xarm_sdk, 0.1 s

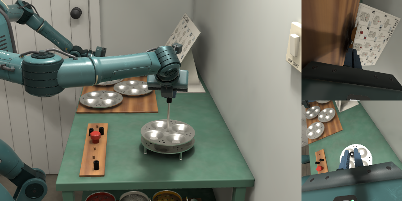R 613 -246 189, 26 66 -71, 93 -36 1, 15. L 573 489 48, 95 -17 -25, 25 -7 97, 3. Base. Camera 305 -1276 628, 22 89 -40, 97 -23 2
right.set_servo_cartesian([613.2, -246.3, 188.5, 179.5, -45.2, 69.5])
right.set_gripper_position(114)
left.set_servo_cartesian([572.7, 488.8, 48.1, 104.7, -1.4, 79.4])
left.set_gripper_position(22)
base.move(0.0, 0.0, 0.0)

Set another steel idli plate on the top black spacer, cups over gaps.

right.set_servo_cartesian([612.4, -246.4, 187.1, 179.4, -45.2, 69.5])
right.set_gripper_position(3)
left.set_servo_cartesian([572.6, 488.6, 47.9, 105.1, -1.3, 79.4])
left.set_gripper_position(0)
base.move(0.1, 0.0, 0.0)
